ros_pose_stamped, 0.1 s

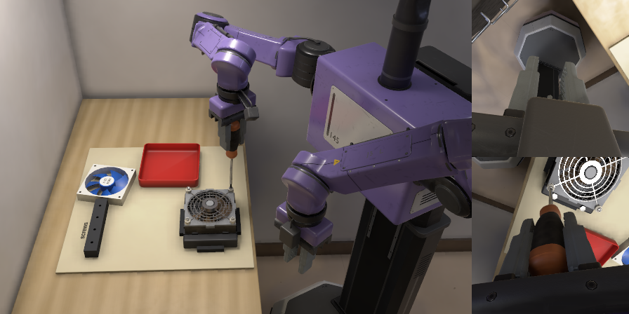R 335 -174 228, 0 -1 -100, 99 14 0, 30. L 370 158 183, 0 0 -100, 24 -97 0, 27. Camera 783 638 948, -38 -67 -64, -88 48 2
right_pose: {position: {x: 0.3353, y: -0.1739, z: 0.2280}, orientation: {x: 0.654, y: 0.756, z: -0.004, w: 0.002}}
right_gripper: {position: 0.0298}
left_pose: {position: {x: 0.3699, y: 0.1575, z: 0.1829}, orientation: {x: -0.992, y: -0.122, z: 0.000, w: 0.000}}
left_gripper: {position: 0.0265}

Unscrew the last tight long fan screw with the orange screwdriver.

right_pose: {position: {x: 0.3353, y: -0.1730, z: 0.2289}, orientation: {x: 0.490, y: 0.872, z: -0.005, w: -0.004}}
right_gripper: {position: 0.0202}
left_pose: {position: {x: 0.3702, y: 0.1576, z: 0.1828}, orientation: {x: -0.992, y: -0.123, z: 0.000, w: 0.000}}
